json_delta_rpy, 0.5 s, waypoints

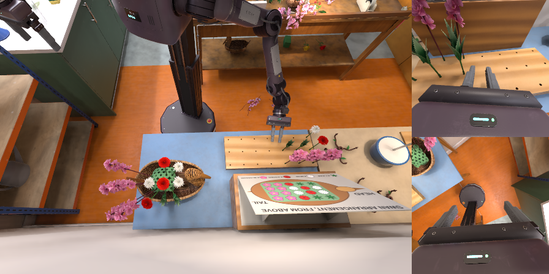R 401 -190 537, 0 -1 -100, 0 -100 1, 110. L 200 673 55, 87 24 -42, 23 -97 -8, 24. Base. Camera 659 493 960, -34 -16 -92, -39 92 -2

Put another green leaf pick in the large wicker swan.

{"right": {"position": {"x": 0.3, "y": 0.2, "z": -0.1}}, "left": {"position": {"x": -20.6, "y": 45.7, "z": 11.0}, "rotation": {"roll": -3.7, "pitch": 0.2, "yaw": 3.0}}, "base": {"forward": 0.1, "left": -0.1, "turn_left": 0.0}}
